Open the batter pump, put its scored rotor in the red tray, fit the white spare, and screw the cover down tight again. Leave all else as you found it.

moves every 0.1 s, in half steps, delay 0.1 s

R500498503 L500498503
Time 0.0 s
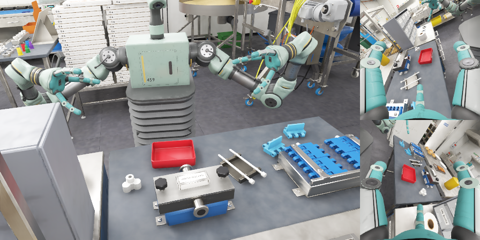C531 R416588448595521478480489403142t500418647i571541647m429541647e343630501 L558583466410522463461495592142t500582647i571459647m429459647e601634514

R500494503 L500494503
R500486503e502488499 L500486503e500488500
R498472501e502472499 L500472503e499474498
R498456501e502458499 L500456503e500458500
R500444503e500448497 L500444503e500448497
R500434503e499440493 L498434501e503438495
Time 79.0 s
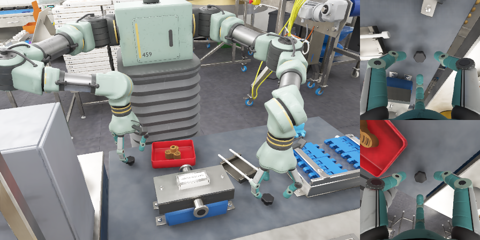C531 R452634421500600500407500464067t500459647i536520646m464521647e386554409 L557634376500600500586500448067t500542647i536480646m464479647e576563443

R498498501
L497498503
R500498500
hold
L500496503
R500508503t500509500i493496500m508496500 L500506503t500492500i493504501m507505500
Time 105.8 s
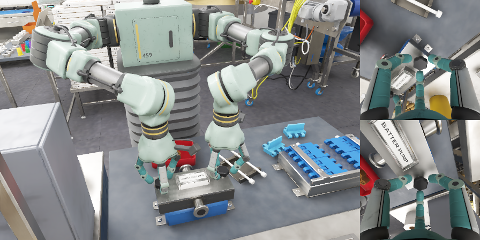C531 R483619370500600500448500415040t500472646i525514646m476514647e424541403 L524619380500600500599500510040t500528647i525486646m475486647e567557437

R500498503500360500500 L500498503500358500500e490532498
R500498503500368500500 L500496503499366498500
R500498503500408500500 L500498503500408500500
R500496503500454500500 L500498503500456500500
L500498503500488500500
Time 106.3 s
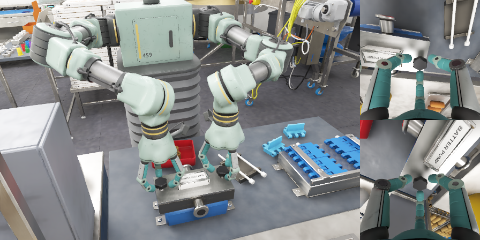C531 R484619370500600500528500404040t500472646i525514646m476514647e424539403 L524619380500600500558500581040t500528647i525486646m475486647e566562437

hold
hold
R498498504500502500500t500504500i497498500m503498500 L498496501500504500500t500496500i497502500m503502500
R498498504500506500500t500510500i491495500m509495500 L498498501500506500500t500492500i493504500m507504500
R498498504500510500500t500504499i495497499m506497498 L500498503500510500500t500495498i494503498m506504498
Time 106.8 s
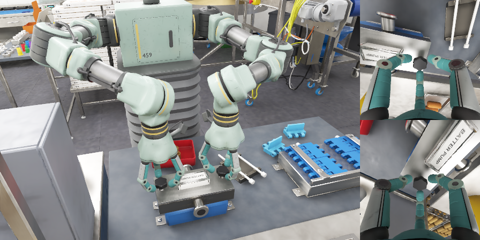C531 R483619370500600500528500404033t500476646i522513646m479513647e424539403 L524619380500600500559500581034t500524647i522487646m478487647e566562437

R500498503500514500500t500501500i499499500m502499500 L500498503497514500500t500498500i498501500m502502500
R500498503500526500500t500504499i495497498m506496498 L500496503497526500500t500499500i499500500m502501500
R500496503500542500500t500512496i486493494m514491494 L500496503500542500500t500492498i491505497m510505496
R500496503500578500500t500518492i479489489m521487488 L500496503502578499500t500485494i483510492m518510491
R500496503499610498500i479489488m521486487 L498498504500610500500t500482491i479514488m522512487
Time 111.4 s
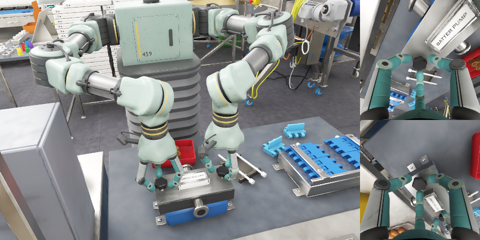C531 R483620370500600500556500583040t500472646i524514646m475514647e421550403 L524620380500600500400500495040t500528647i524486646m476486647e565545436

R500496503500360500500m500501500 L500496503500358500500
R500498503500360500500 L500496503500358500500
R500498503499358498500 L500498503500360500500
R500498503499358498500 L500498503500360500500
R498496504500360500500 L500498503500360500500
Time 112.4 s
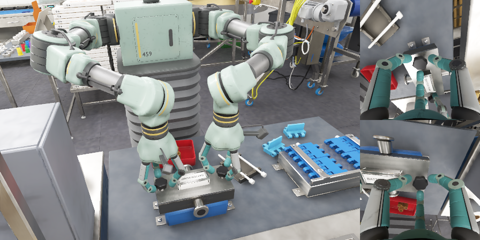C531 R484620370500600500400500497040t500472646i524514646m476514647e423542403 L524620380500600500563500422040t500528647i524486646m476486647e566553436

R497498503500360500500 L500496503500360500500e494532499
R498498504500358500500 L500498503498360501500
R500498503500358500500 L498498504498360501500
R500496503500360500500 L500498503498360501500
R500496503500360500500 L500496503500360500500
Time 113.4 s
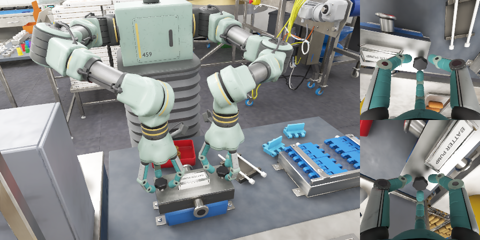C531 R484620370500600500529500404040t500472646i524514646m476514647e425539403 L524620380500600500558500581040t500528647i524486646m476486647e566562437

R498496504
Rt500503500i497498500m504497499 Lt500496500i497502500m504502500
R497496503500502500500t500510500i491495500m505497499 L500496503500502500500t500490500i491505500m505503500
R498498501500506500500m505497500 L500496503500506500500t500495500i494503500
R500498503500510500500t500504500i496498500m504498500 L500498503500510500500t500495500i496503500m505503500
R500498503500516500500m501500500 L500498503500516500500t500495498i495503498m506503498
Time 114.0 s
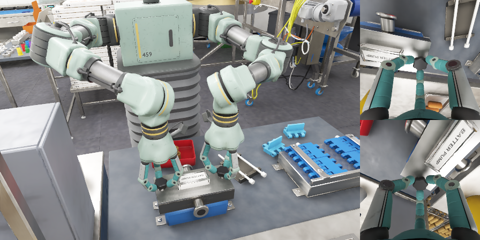C531 R484620370500600500526500404029t500478647i520511647m479512647e424539403 L524620380500600500560500580030t500523647i519488647m479488647e566562437

R500498503500526500500t500510496i488493494m511493495 L500498503500526500500t500486494i484510492m517509492
R498498501500542500500t500518491i478488487m521487488 L500498503500542500500t500482491i479513487m522512487
R498498501500574500500 L500498503500574500500i480513488
R497498503500604500500t500516492m519488489 L500496503500604500500
R497496503500624500500 L500496503500624500500
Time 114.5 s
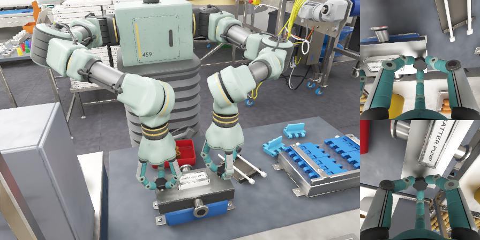C531 R484620370500600501483500401026t500480646i519510646m482512646e424540403 L524620380500600500588500547026t500521646i517489646m481489646e566559437

R497496503500632500500i479490489 L498496501500632500500
R497496503500634500500t500517492i477489488m519486489 L498496501500634500500
R498496504498634501500t500519490i474488485m522485486e503520497 L498496501500634500500
R498496504498634501500t500521489i472486483m524483484 L497496503499632498500t500482491i479513487m521512487
R498496504500632500500t500522488i471486481m525482482 L497496503499632498500
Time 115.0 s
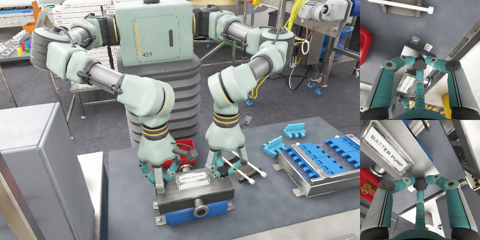C531 R484620370500600500407500464026t500480646i519510646m482512646e423543403 L525620380500600500586500448026t500521646i518489646m481489646e566554436

R497496505500632500500 L497496503500632500500t500482492
R497496505500632500500 L497496503500634500500t500480490i476515485m524514486
R497496505500634500500 L497496503500634500500t500479489i475516483m525515484
R497496505500634500500 L498494504500634500500t500477488i473517481m527516482
R498496507500634500500 L498494504500632500500
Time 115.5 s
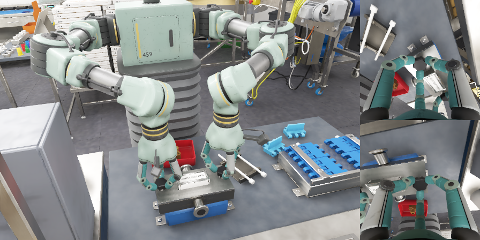C531 R484620370500600500421500562026t500480646i519510646m482511646e422545403 L525620379500600500499500400026t500521646i518490646m481489646e566549436

R498496507500632500500 L498494504500632500500
R498496507500632500500 L498494504500632500500
R499496506500632500500 L498494504500632500500
R499496506502634499500 L498494504500632500500
R499496506502634499500 L498494504500634500500
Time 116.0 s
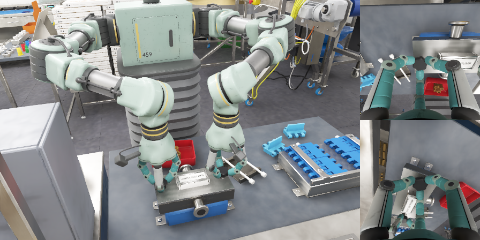C531 R483620370500600500513500599026t500480646i519510646m481511646e421548403 L524620379500600500414500450026t500521646i517489646m481489646e565545436

R499494506502634499500 L498494504500634500500
R499494506501630502500i471487482 L498494504500630500500
R499494506501612502500 L499494506499614498500
R499494506500592500500 L498494507499594498500
R499494506500570500500 L499494506499572498500i476520482m530513482
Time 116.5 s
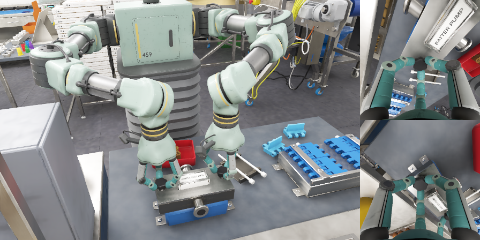C531 R483620370500600500587500549026t500480646i519509646m482512646e421552403 L524620379500600499408500540026t500521646i516488646m480491646e564542436

R499494506500556500500i470488482m524481483 L499494506502556499500
R501494504500548500500 L499494506500548500500
R501494504500546500500 L499494506500546500500i476521482m531512481
R501494504500546500500 L501494507500544500500
R501494504500544500500 L502494506500544500500
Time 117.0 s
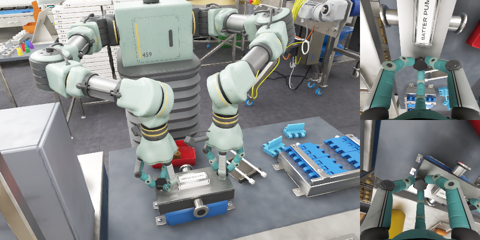C531 R483620370500600500599500511026t500480646i519509646m483512646e421553403 L524620379500600500431500572026t500520646i516488646m479491646e564541436

R501494504499534498500i469489482m523479483 L501494504500536500500
R499494506499524498500 L502494506499526498500i478522482m532511481
R499494506500518500500i468491482m521478483 L502494506499518498500
R499494506500518500500 L502494506500516500500i479524482m533509481
R502494506500518500500 L502494506500516500500
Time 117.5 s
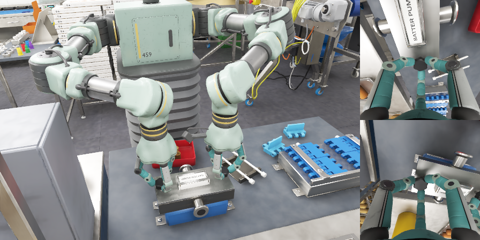C531 R483620370500600500600500492026t500480646i520508646m483513645e421554403 L524620379500600500446500584026t500520646i515487646m478492646e564541436

R502494506500516500500t501522488i467492482m521477483 L502494506500516500500
R501494504500516500500 L502494506499518498500i480525482m534508481
R499496506500496500500 L501496504500496500500
Rt501522488i467493481m520476482
hold
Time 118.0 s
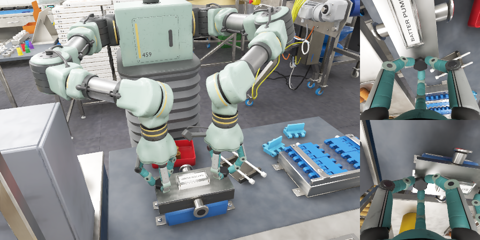C531 R483620370500600500599500489025t500480646i520509646m483512645e421554403 L524620379500600500448500586026t500520646i515488646m479491646e563541436

Lt499477488i480525482m534508481
hold
Rt500513495i482493492m514487492 Lt500487494i487514491m520507491
R501494504t500501500i498499500m501498500 Lt500499500i499501500m502501500
Rt500499500i501501500m499500500 L499494506t500501500i501499500m499499500
R501494504t500498500i501502500m498501500 L499494506t500502500i502499500m498498500
R498484504t500497499i502502499m497501499 L501484504t500503499i503499499m498498499
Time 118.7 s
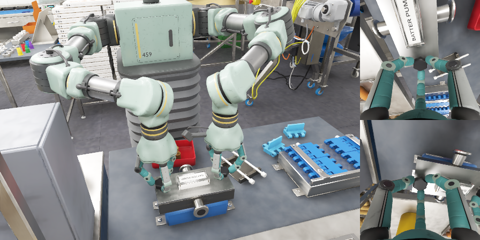C531 R483620370500600500599500489030t500478647i521510647m480514646e421554403 L524620380500600500448500585031t500523647i517486647m477490647e563541436

R498462504497500500500t500493499i505504499m494502499 L501462504t500507500i507498500m495496500
R486442511493490498500t500483500i512508500m486506500 L507440518492500499500t500515500i517494500m489492500
R464426532481472495500t500482501i514510501m485507501 L518426544480500498500t500517500i518493500m487491500
R441424551468454493500i511508501 L531426573468500495500t500513500i513495500m491493500
R425430567457442494500 L539432592459500495500
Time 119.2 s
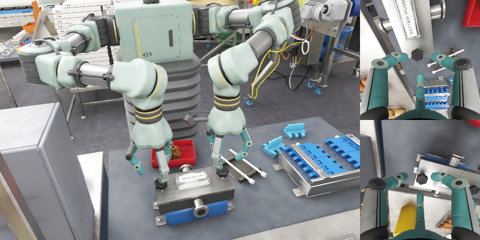C531 R478608374503599490600497503064t500459647i534519647m466520647e410547403 L527608385501599490448509585065t500541646i535479646m464481647e573531442

R418440573453436497500m497501500 L540440602455500496500m498498500
R414448575449434503500 L542446605455500496500
R415450573448434506500 L542450605455500496500
R428456564454444510500 L537458589461500496500
R444466551464458509500 L527466571469500497500
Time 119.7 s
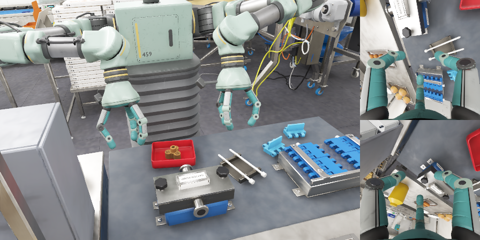C531 R460595389515589457586510550069t500457647i537521647m463521647e381538412 L537595406505589456449540576069t500543646i537479646m463479647e594523464

R469480531479476507500 L516480541483500498500
R485490513 L505490519
R497496503498498501500
L500498500500500500500
hold
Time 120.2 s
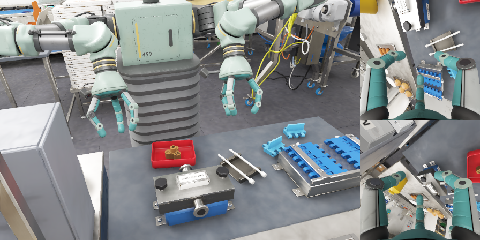C531 R456593392518585450580517557069t500457647i537521647m463521647e376537415 L539593411505586449449546573069t500543646i537479646m463479647e597523469

hold
hold
hold
hold
L501500502
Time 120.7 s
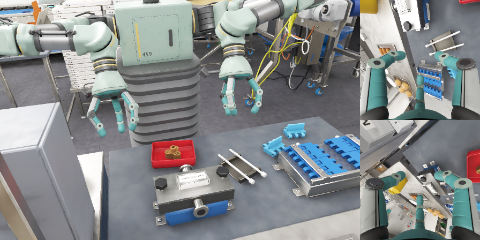C531 R456593392517585450580517557069t500457647i537521647m463521647e376536415 L539593411505586449449547573069t500543646i537479646m463479647e598523469

hold
hold
hold
hold
hold
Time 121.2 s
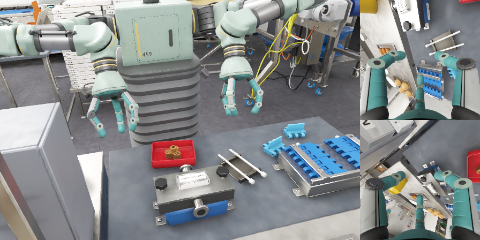C531 R456593392517585450580517557069t500457647i537521647m463521647e376536415 L539593411505586449449546573069t500543646i537479646m463479647e598523469

hold
hold
hold
hold
hold
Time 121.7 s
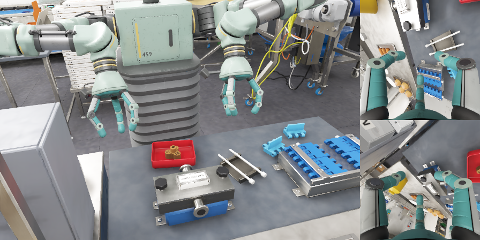C531 R456593392517585450580517557069t500457647i537521647m463521647e376536415 L539593411505586449449546573069t500543646i537479646m463479647e598523469

done
